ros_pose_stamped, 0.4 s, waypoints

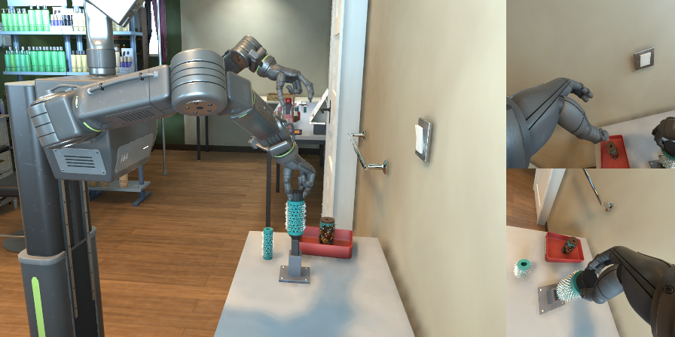R 514 82 227, -2 -1 -100, 69 73 -2, 25, tips 10 20 104, 20 58 105, 6 58 105, -8 34 52, -17 34 46. L 494 244 451, 33 -33 -88, -93 -29 -24, 64, tips 13 -1 104, 19 -78 105, 6 -78 105, -8 -34 55, -18 -33 50. Base. Camera 600 -982 573, -18 95 -25, 98 18 1
right_pose: {position: {x: 0.5144, y: 0.0824, z: 0.2272}, orientation: {x: -0.370, y: -0.929, z: 0.009, w: 0.005}}
right_gripper: {position: 0.0251}
right_thumb: {thumb_x: 0.0104, thumb_y: 0.0204, thumb_z: 0.1041}
right_index: {index_x: 0.0197, index_y: 0.0582, index_z: 0.1051}
right_middle: {middle_x: 0.0056, middle_y: 0.0581, middle_z: 0.1046}
right_ring: {ring_x: -0.0080, ring_y: 0.0335, ring_z: 0.0516}
right_little: {little_x: -0.0174, little_y: 0.0339, little_z: 0.0465}
left_pose: {position: {x: 0.4944, y: 0.2437, z: 0.4507}, orientation: {x: 0.766, y: -0.595, z: 0.241, w: 0.029}}
left_gripper: {position: 0.0643}
left_thumb: {thumb_x: 0.0127, thumb_y: -0.0008, thumb_z: 0.1044}
left_index: {index_x: 0.0195, index_y: -0.0776, index_z: 0.1054}
left_middle: {middle_x: 0.0057, middle_y: -0.0779, middle_z: 0.1054}
left_ring: {ring_x: -0.0084, ring_y: -0.0342, ring_z: 0.0548}
left_little: {little_x: -0.0176, little_y: -0.0333, little_z: 0.0498}
base: {forward: 0.0000, left: 0.0000, turn_left: 0.000}

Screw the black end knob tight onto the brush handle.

right_pose: {position: {x: 0.5167, y: 0.0834, z: 0.2284}, orientation: {x: -0.730, y: -0.684, z: 0.001, w: 0.002}}
right_gripper: {position: 0.0103}
right_thumb: {thumb_x: 0.0138, thumb_y: 0.0309, thumb_z: 0.1016}
right_index: {index_x: 0.0190, index_y: 0.0522, index_z: 0.1036}
right_middle: {middle_x: 0.0047, middle_y: 0.0530, middle_z: 0.1032}
right_ring: {ring_x: -0.0080, ring_y: 0.0334, ring_z: 0.0498}
right_little: {little_x: -0.0174, little_y: 0.0338, little_z: 0.0447}
left_pose: {position: {x: 0.4953, y: 0.2422, z: 0.4507}, orientation: {x: 0.766, y: -0.595, z: 0.241, w: 0.029}}
left_thumb: {thumb_x: 0.0127, thumb_y: -0.0010, thumb_z: 0.1044}
left_index: {index_x: 0.0195, index_y: -0.0784, index_z: 0.1053}
left_middle: {middle_x: 0.0057, middle_y: -0.0780, middle_z: 0.1054}
left_ring: {ring_x: -0.0084, ring_y: -0.0342, ring_z: 0.0545}
left_little: {little_x: -0.0174, little_y: -0.0333, little_z: 0.0498}
